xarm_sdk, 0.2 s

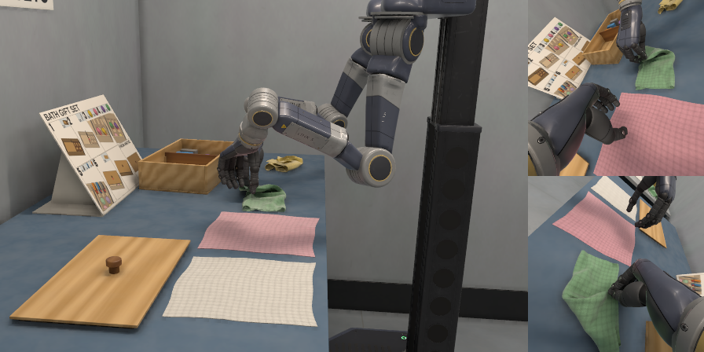R 429 53 53, -5 -4 -100, 20 98 -5, 0, tips 12 47 123, 21 46 124, 3 54 126, -12 47 121, -27 49 109. L 425 273 108, -6 -5 -100, -65 76 0, 44, tips 15 -18 125, 21 -76 125, 4 -76 126, -12 -77 122, -27 -79 109. Base. Camera 262 1563 475, 9 -96 -26, -100 -10 2
right.set_servo_cartesian([428.8, 53.0, 52.5, -177.2, -2.4, 168.5])
right.set_gripper_position(0)
right.move_thumb(12.1, 46.9, 123.0)
right.move_index(20.8, 45.9, 124.2)
right.move_middle(3.3, 54.1, 126.3)
right.move_ring(-12.3, 47.2, 121.1)
right.move_little(-27.1, 48.6, 108.9)
left.set_servo_cartesian([425.3, 272.6, 107.8, 180.0, -4.8, -139.5])
left.set_gripper_position(387)
left.move_thumb(14.6, -17.6, 124.6)
left.move_index(21.3, -76.2, 125.4)
left.move_middle(3.8, -76.3, 125.5)
left.move_ring(-12.5, -76.6, 121.9)
left.move_little(-27.3, -78.8, 109.4)
base.move(0.0, 0.0, 0.0)

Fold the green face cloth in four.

right.set_servo_cartesian([423.0, 68.8, 51.9, -176.5, -2.7, 177.0])
right.move_thumb(18.8, 77.4, 106.0)
right.move_index(18.8, 29.1, 115.7)
right.move_middle(4.7, 42.2, 120.5)
right.move_ring(-12.3, 47.1, 121.1)
right.move_little(-27.1, 48.5, 108.9)
left.set_servo_cartesian([425.1, 272.6, 107.8, 180.0, -4.8, -139.5])
left.set_gripper_position(389)
left.move_thumb(14.7, -17.3, 124.6)
left.move_index(21.2, -76.3, 125.4)
left.move_middle(3.8, -76.4, 125.5)
left.move_ring(-12.4, -76.7, 121.8)
left.move_little(-27.4, -79.0, 109.4)
base.move(0.0, -0.2, 0.0)
